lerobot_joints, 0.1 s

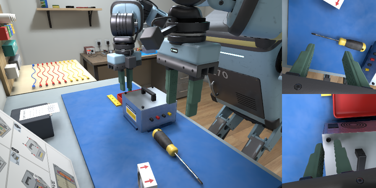R joints 150 19 -116 87 -61 78 137, 545 -94 127, 0 0 -100, -98 -19 0, 19. L joints 141 37 -91 83 -75 103 -131, 561 224 202, -1 0 -100, 2 -100 0, 50. Torso joints 358. Base. Camera 779 472 365, -42 -81 -40, -88 47 -1
{"right_j1.pos": 150.1, "right_j2.pos": 19.3, "right_j3.pos": -116.3, "right_j4.pos": 86.7, "right_j5.pos": -60.7, "right_j6.pos": 77.7, "right_j7.pos": 136.6, "right_grip.pos": 17, "left_j1.pos": 140.6, "left_j2.pos": 36.7, "left_j3.pos": -91.1, "left_j4.pos": 83.1, "left_j5.pos": -74.7, "left_j6.pos": 102.6, "left_j7.pos": -131.1, "left_grip.pos": 46, "t1.pos": 357.8, "forward.pos": 0.0, "left.pos": 0.0, "turn_left.pos": 0.0}

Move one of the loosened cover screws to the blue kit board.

{"right_j1.pos": 149.2, "right_j2.pos": 19.9, "right_j3.pos": -116.9, "right_j4.pos": 87.4, "right_j5.pos": -61.7, "right_j6.pos": 76.7, "right_j7.pos": 136.6, "right_grip.pos": 17, "left_j1.pos": 140.6, "left_j2.pos": 36.7, "left_j3.pos": -91.1, "left_j4.pos": 83.2, "left_j5.pos": -74.7, "left_j6.pos": 102.6, "left_j7.pos": -131.0, "left_grip.pos": 46, "t1.pos": 357.8, "forward.pos": 0.1, "left.pos": -0.1, "turn_left.pos": 0.0}
